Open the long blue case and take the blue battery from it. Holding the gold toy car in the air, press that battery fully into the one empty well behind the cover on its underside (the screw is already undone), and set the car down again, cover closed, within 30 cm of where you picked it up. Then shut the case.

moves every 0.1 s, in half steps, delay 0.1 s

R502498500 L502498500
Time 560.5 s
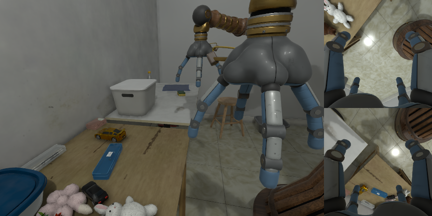C520 R550536453500600500476500403195t500390679i609500679m500609679r391500679e643472501 L547540320500600500524500597195t500610679i610500679m500390679r390500679e625477251

Li503500499r497500499
Li513500495r487500495
Li523500489r477500489
Li525500486r475500486
Li523500484r477500484
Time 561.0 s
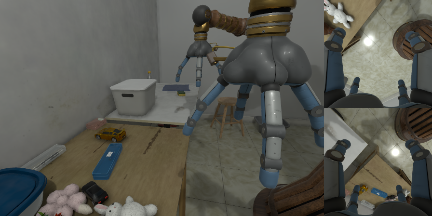C520 R550536453500600500476500403195t500390679i609500679m500609679r391500679e643472501 L547540320500600500524500597195t500610679i633500668m500390679r367500668e625477251

Li515500488r485500488
Li510500492r490500492
hold
hold
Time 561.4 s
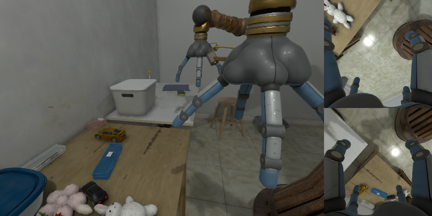C520 R550536453500600500476500403195t500390679i609500679m500609679r391500679e643472501 L547540320500600500524500597195t500610679i646500657m500390679r354500657e625477251

Rt500498499i503500499m500503499r497500499
Rt500490494i510500495m500510495r490500495
Rt500480487i520500489m500520489r480500489
Rt500477483i525500485m500525485r475500485
Rt500481485i520500486m500520486r480500486
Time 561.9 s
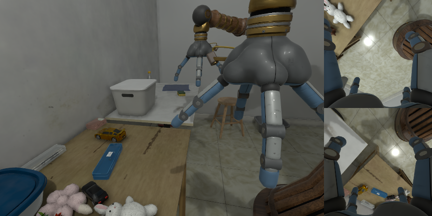C520 R550536453500600500476500403195t500369665i630500668m500630668r370500668e643472501 L547540320500600500524500597195t500610679i646500657m500390679r354500657e625477251

Rt500491491i512500491m500512491r488500491
hold
hold
hold
Le504510513
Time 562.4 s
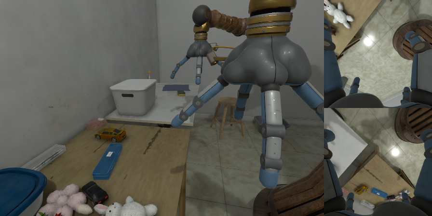C520 R550536453500600500476500403195t500364659i637500662m500637662r363500662e643472501 L547540320500600500524500597195t500610679i646500657m500390679r354500657e625477251

Le514524528
Le521532537
Le523534541
Le521532543
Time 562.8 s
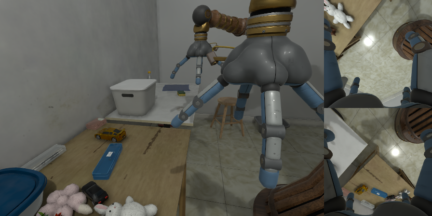C520 R550536453500600500476500403195t500363659i637500662m500637662r363500662e643472501 L547540320500600501524499597195t500610679i646500657m500390679r354500657e630484258

Le518530545
Le518528547
Le516526546
Le516526546
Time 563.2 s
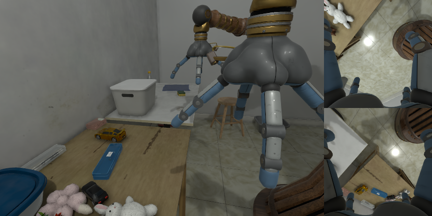C520 R550536453500600500476500403195t500363659i637500662m500637662r363500662e643472501 L547540320500600500524499597195t500610679i646500657m500390679r354500657e635490268

Le514524546
Le514522548
Le512522550
Le512520550
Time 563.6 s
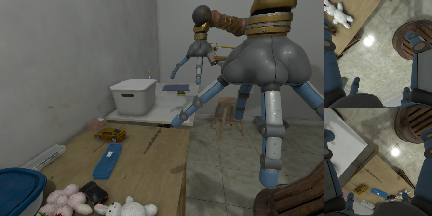C520 R550536453500600500476500403195t500363659i637500662m500637662r363500662e643472501 L547540320500600501524499597195t500610679i646500657m500390679r354500657e639495278

Le510518548
Le510516548
Le508516549
Le508514549
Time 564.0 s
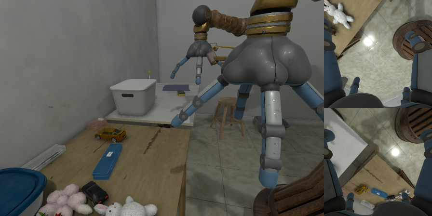C520 R550536453500600500476500403195t500363659i637500662m500637662r363500662e643472501 L547540320500600500524500597195t500610679i646500657m500390679r354500657e642498288

Le506512547
Le506510547
Le504508545
Le502508543
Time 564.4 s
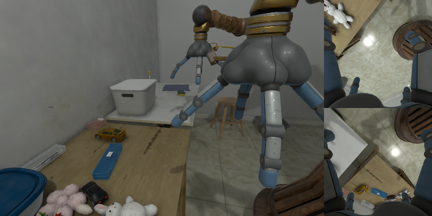C520 R550536453500600500476500403195t500363659i637500662m500637662r363500662e643472501 L547540320500600500524500597195t500610679i646500657m500390679r354500657e644500297

Le503508541
Le501506536
Le500504534
Le500504530
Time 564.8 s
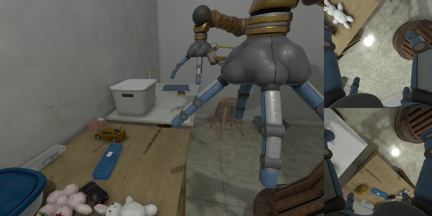C520 R550536453500600500476500403195t500363659i637500662m500637662r363500662e643472501 L547540320500600500524500597195t500610679i646500657m500390679r354500657e645501303

Le500504528
hold
R501498496500498500500 L498498502500502500500t500495500m500505500e494502529
R493498491500494500500 L483496510500504502500t500490500m500510500
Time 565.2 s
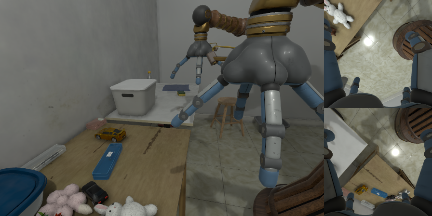C520 R550536453500600500476500403195t500363659i637500662m500637662r363500662e643472501 L547540320500600500525500597195t500610679i646500657m500390679r354500657e645502307

R488498486500490500500 L463494519500508502500t500488500m500512500
R484496482500486500500 L446492531500514502500t500490500m500511500
R482496482502486500500 L431486537497518504500t500493500m500511500
R475494475502482498500 L418484542497520506500t500495500m500511500e427478608
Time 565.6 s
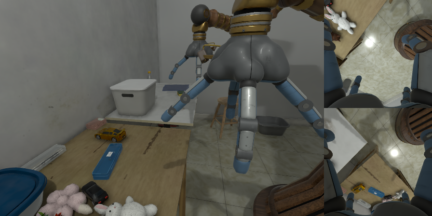C520 R547536450501600500484500401195t500363659i637500662m500637662r363500662e637470500 L537539325499600501533500595172t500596679i646500657m500404679r354500657e635501328

R468492464500474498500 L407482548499524508500t500495500m500511500e419468596
R462490455500468498500 L397480551497526508500t500494500m500511500e412460587
R456490452502466498500 L394480555497526508500t500493500m500511500e410456575
R454490450502466498500 L392480554497526508500t500492500m500511500e411452561
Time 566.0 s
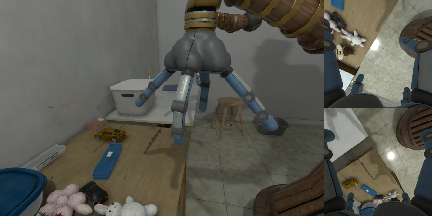C520 R539534442503600502505501400195t500363659i637500662m500637662r363500662e623464496 L515535337496600500549502587152t500589679i646500658m500417679r354500657e616493347

R454488450500464498500 L392480554497526508500t500492500m500512500e413448549
R454488450500464498500 L392478554499526508500t500492500m500512500e414444541
R454488450500464498500 L394478555499526510500t500492500m500512500e417442534
R454488450500464498500 L394478555497526510500t500492500m500512500
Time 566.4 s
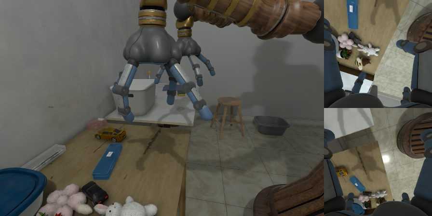C520 R528532432505600504533502406195t500363659i637500662m500637662r363500662e608456489 L491531349492600500566505575129t500579679i646500658m500431679r354500657e597480357

R456490450500466498500 L394480555497528510500t500492500m500505500
R458490452500470498500 L394480555497526508500t500491500m500505500
R459490456500476498500 L394480557499524508500t500489500m500504500
R466492463500482500500 L402480552499522508500t500488500
